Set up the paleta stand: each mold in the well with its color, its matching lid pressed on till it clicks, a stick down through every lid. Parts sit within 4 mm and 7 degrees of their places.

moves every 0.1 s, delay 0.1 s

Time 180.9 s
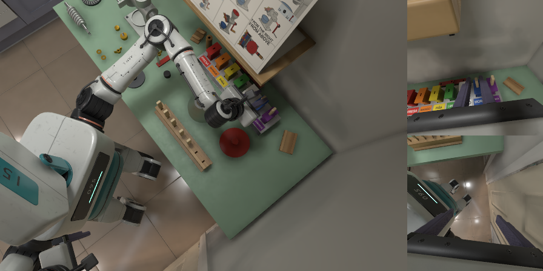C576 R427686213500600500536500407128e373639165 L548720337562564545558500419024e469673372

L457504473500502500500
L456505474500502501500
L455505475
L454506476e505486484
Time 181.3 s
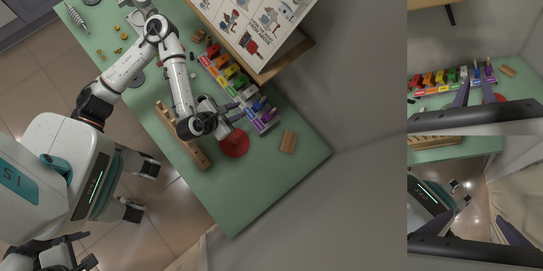C576 R427686213500600500536500407128e373639165 L528722326564564543556500417030e470672370

L454506476500498500500e504474475
L454505476500496500500e501464466
L454505477500496501500e496460460
L454505478500496501500e493462458
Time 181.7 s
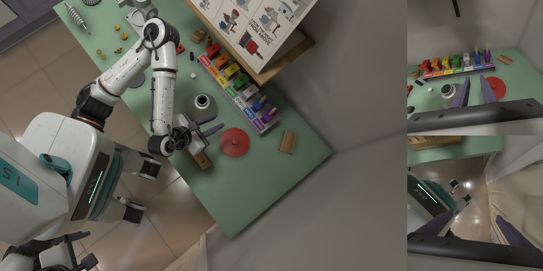C576 R427686213500600500536500407128e373639165 L511723317563563545558500419030e471662361

L456505479e491466457
L460506480500497501500e488469456
L470507485e490479466
L481508490e496491479
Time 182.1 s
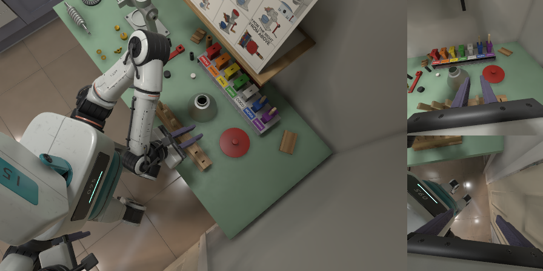C576 R427686213500600500536500407128e373639165 L493725308561563548561500421030e466647342

L491506496
hold
hold
hold
L500510500
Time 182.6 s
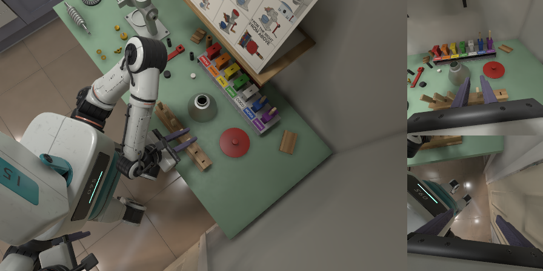C576 R427686213500600500536500407128e373639165 L489727307561564548562500421030e465645336

L500520500
L500526500
L499527500499500500500
L499521500
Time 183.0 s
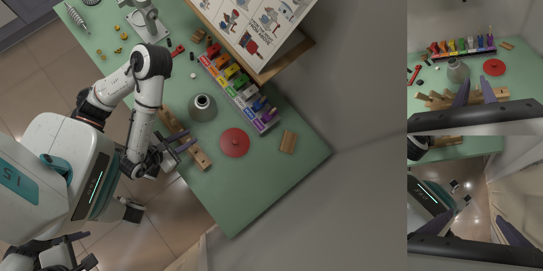C576 R427686213500600500536500407128e373639165 L489736307560564548562500421030e470649330

L500514500
L500508500
L500504500
hold
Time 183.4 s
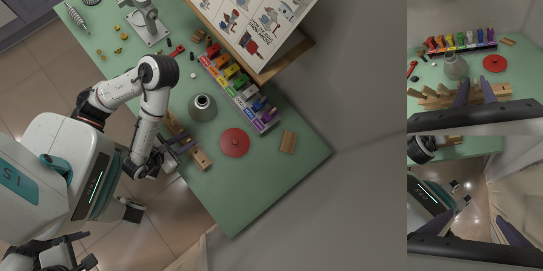C576 R427686213500600500536500407128e373639165 L489742307560564547562500422030e472651328

hold
L500500500500500501477
hold
L500500500500500500500
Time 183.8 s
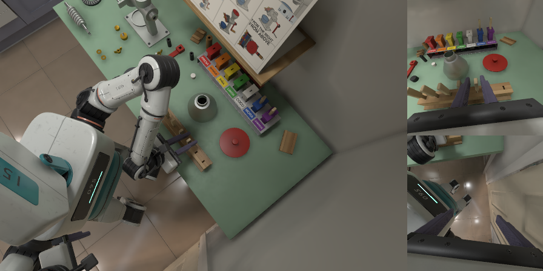C576 R427686213500600500536500407128e373639165 L489742307560565547562500422027e472651328

hold
hold
hold
L500497500500500500497
L500486500
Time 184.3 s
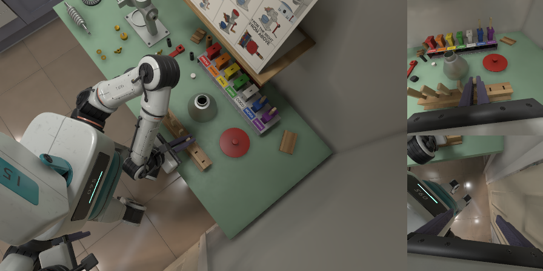C576 R427686213500600500536500407128e373639165 L489742307560564547562500421009e472651328

L500474500
L500471500
L502473501
L506478502e489491514
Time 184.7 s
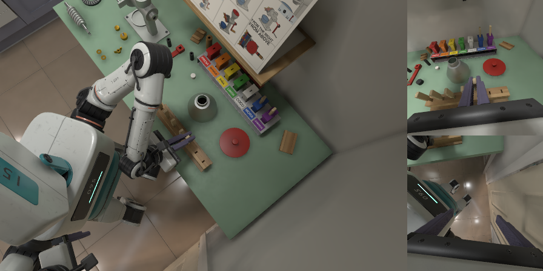C576 R427686213500600500536500407128e373639165 L489730307560565547562500421009e467646336

L511482505e491494515
L518483508501501499500e494500521
L525485512e496505527
L533487517500500500500e497509532
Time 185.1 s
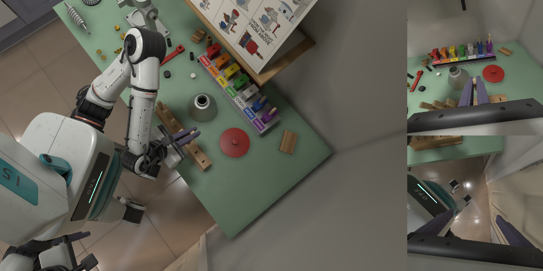C576 R427686213500600500536500407128e373639165 L497722311561564547561500421009e464646346

L539489522499499501500e497513536
L538493526498498503500e496516536
L534497528497497504500e496517533
L533497531497497503500e495517530
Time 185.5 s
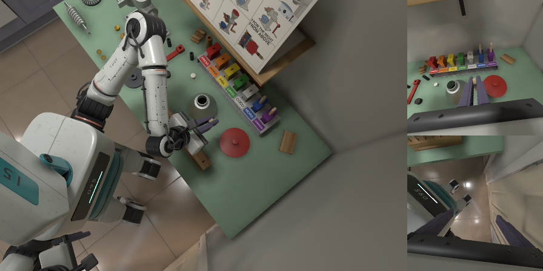C576 R427686213500600500536500407128e373639165 L511719320557568547563501422009e463651357

L534496533498498501500e497522530
L536496535500500499500e499527529
L538495537501501498500e499529527
L539494537502502497500e498527523
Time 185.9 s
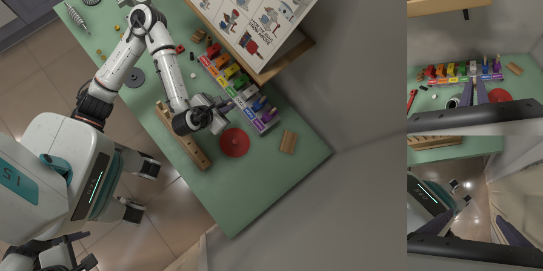C576 R427686213500600500536500407128e373639165 L527718335554570546565500424009e462660371

L538494535503503497500e498525519
L537494533503503497500e499524515
L534496531502502496500e500524513
L526499524502502497500e500518509
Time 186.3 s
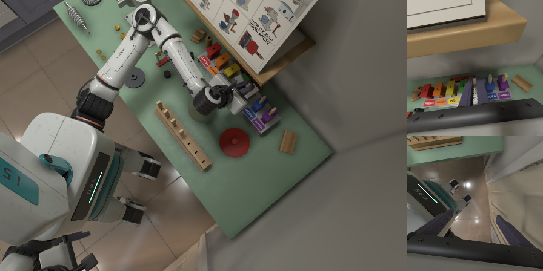C576 R427686213500600500536500407128e373639165 L545715352559566547562500421009e461674381

L517501515
L508500506501501498500
hold
hold
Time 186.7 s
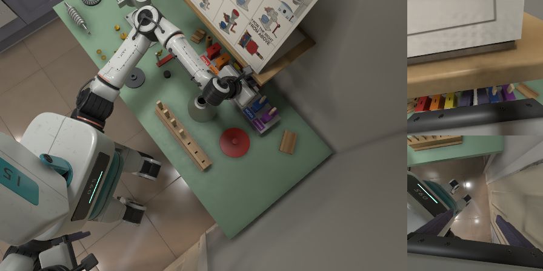C576 R427686213500600500536500407128e373639165 L550715356561564547561500421009e461677382

hold
L500501500
L500503500
L500506500
L500508499
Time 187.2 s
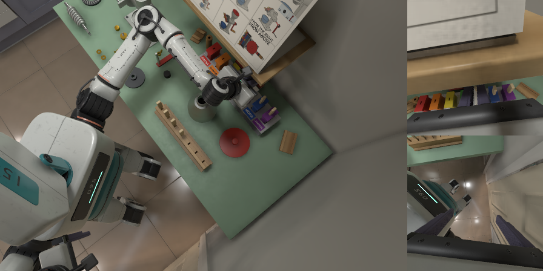C576 R427686213500600500536500407128e373639165 L550716356561564547561500421009e461677382

L500506499
hold
L500500500
hold
L500502500
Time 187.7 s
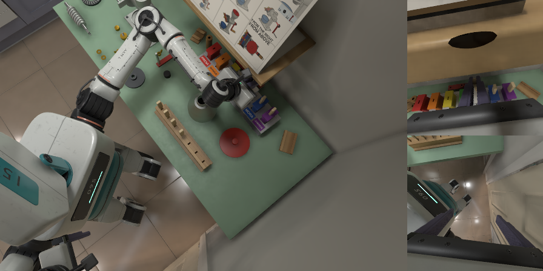C576 R427686213500600500536500407128e373639165 L550718356561564547561500421009e461678382

L500510500
L500519500
L500524500e503512502
L500524501e503516503
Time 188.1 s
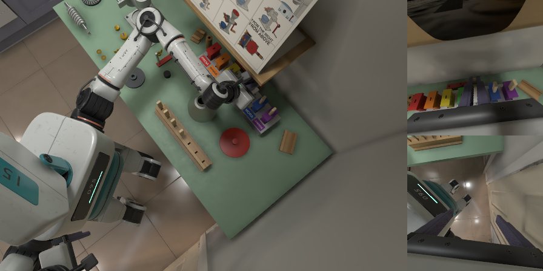C576 R427686213500600500536500407128e373639165 L550724355561564547561500421009e462679383

L500521501
L500516500500500500515
L500509500
hold
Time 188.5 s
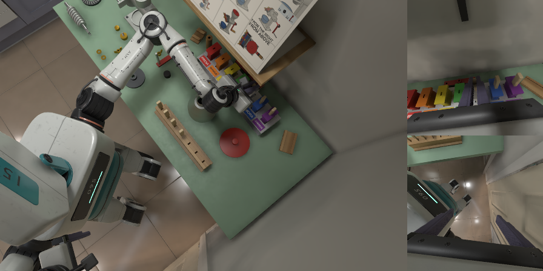C576 R427686213500600500536500407128e373639165 L549732356561564547561500421009e463684383

L500500500
hold
hold
L500497500
L500485500
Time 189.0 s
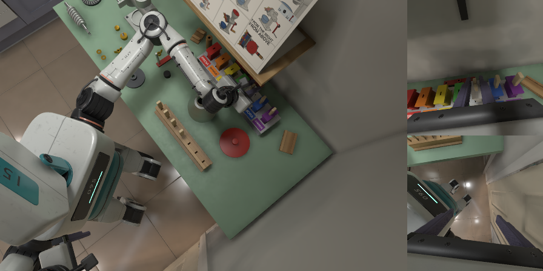C576 R427686213500600500536500407128e373639165 L550732356561564547561500421024e463684383

L500473499
L497469496500502500500
L493470491500506500500
L482473479500514500500
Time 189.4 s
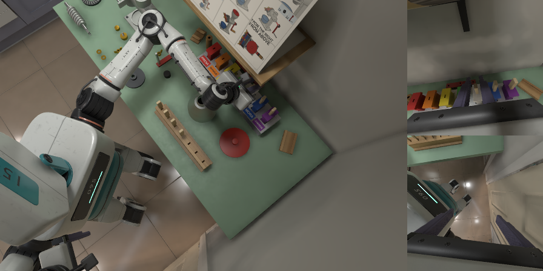C576 R427686213500600500536500407128e373639165 L549721354562564545559500419024e461682384

L473475467500521500500e481502515
L468477460500525500500e481503514
L467479458500526500500
L467481459500526501500
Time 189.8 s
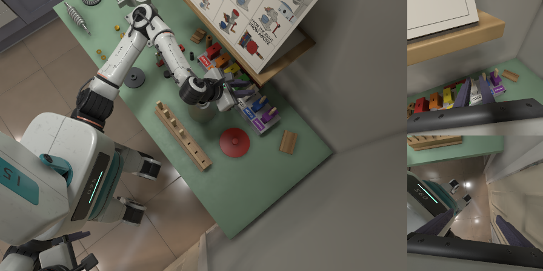C576 R427686213500600500536500407128e373639165 L539711342572564527535500406024e455683389

L469483461500524501500
L475488469500519500500
L483492479500512500500
L492496489500506501500
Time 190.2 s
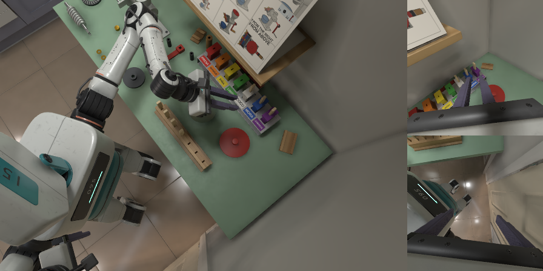C576 R427686213500600500536500407128e373639165 L525704326577564501501500400024e450686393

hold
hold
hold
hold
hold
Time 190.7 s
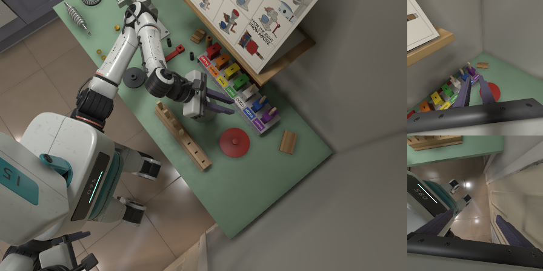C576 R427686213500600500536500407128e373639165 L523703324576564497496500400024e450685393

B500500506
B500500515
B500500526
L500500501 B500500536
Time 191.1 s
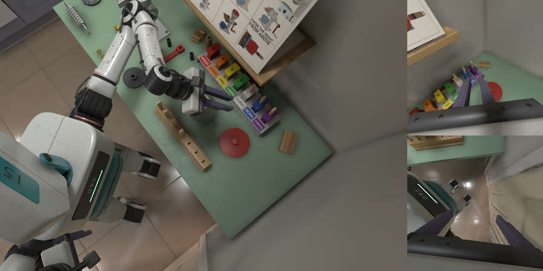C576 R430686215500600500540500409128e378639165 L521703330576564500500500400024e445685396

B500500545
R501500501 L499500501 B500500554
L499500501 B500500561
B500500567
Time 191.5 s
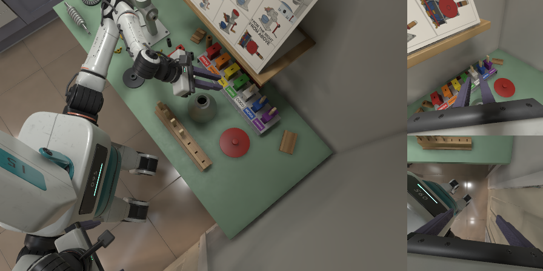C576 R437686222500600500552500415128e390639165 L512703348576564510514500401024e431686402

L500500501 B500500572
B500500576
B500500578
B500500579
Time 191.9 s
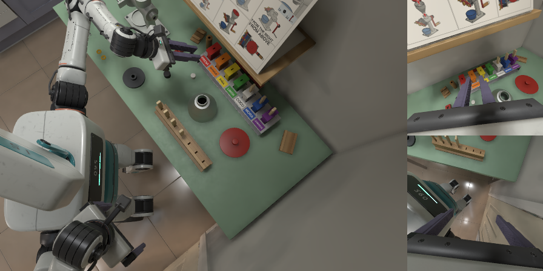C576 R447686236500600500570500429128e413639170 L492703376572564527535500406024e401686410

B500500578
B500500575
B500500571
B500500566
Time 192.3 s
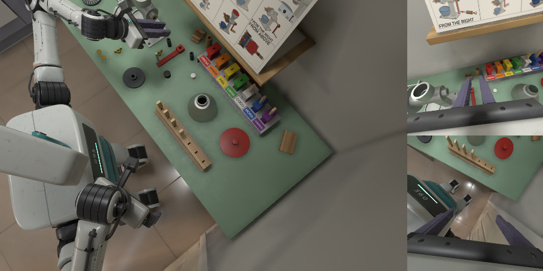C576 R454686252500600500585500447128e437639180 L465703398563564543556500417024e368686410

B500500559
B500500552
B500500543
L501500499 B500500533
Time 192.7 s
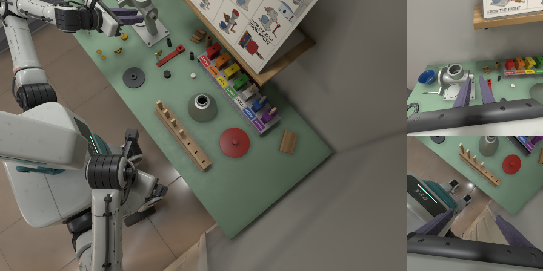C576 R457686266500600500593500464128e455639194 L440703412554564554571500429024e339686404

R500500499 B500500523
B500500513
R500500499 L501500500
hold
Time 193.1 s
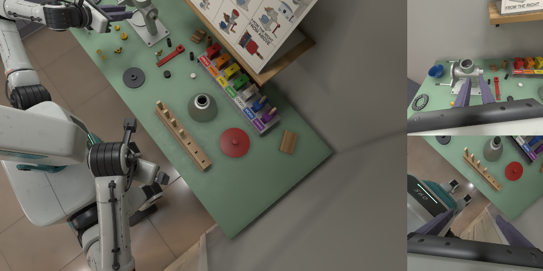C576 R457686270500600500595500468128e459639197 L433703414551564557574500433024e334686402

hold
hold
hold
R512504500500509500500 L509504489500501500506
R524508499500519500500 L518509478
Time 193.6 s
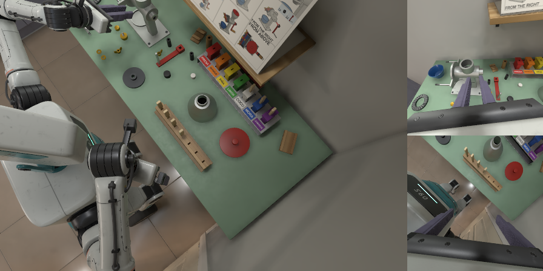C576 R457686269500600500595500468128e459639197 L434703414551564557574500433024e334686402

R534511499500526500500 L526513468500502501500
R540512499500531500500e514509500 L529514462499503501500
R542513499500533500500e516510501 L528514458499503500500e538471498
R542513499500533500500e510506502 L527513457500503499500e541471495
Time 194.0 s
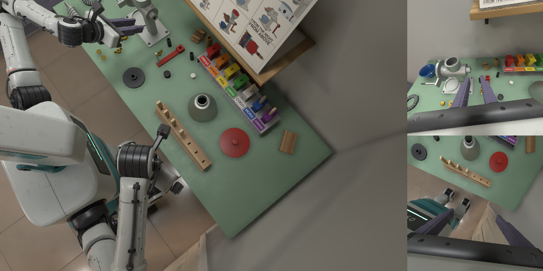C576 R471690269500600500577500436128e462641197 L444708401552565555572501431030e346677403

R541512499500532499500e507503504 L525512456501503499500e545473492
R542512499500532499500e513507505 L525512456501503499500e549476489
R543513499500532499500e514507506 L525512455500502499500e551478485
R543513499500532499500e511505508 L524511455500502499500e552481480
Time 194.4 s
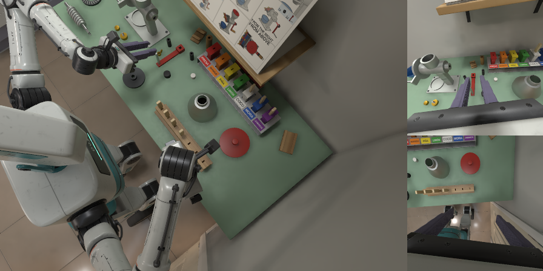C576 R489695268499600500536500407128e467644198 L455713382555564554569501428030e366664399

R539512500500531499500e514507508 L522510454501503499500e551484476
R535512500500529499500e513507507 L522509454501503499500e550486472
R527510499500522499500 L522509453500503499500e548490469
R517506499500514499500 L521508453e544493466
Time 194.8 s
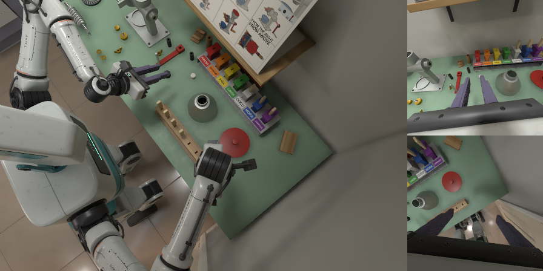C576 R506701268500600500490500401128e473647202 L465718362558562553567501426030e389656388

R508503500501507499500 L520508453500502499500e542496464
L519507452500503500500e538498463
R500500500500500500500 L519507452499503500500e533500463
R499499500 L518508452498503501500e530503462
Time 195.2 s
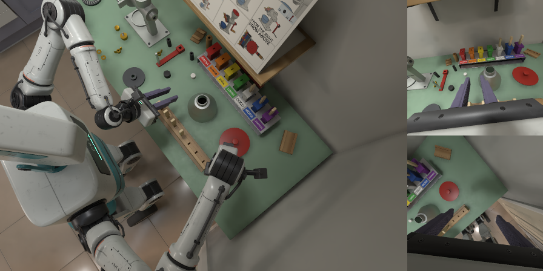C576 R511703267500600500476500403128e474647203 L474721341560562552565501424030e408654372

L517508454
L515508458499502501500
L511509469499502501500
L507508481
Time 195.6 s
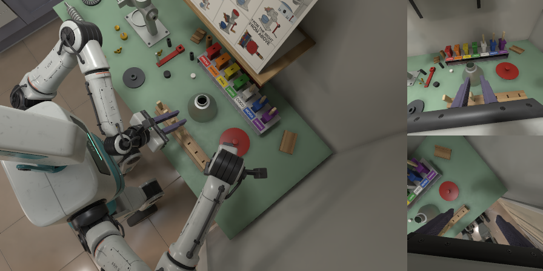C576 R511703267500600500476500403128e474647203 L481725319560564549563501422030e422657352

L503505492499501500500
L501502498
hold
hold
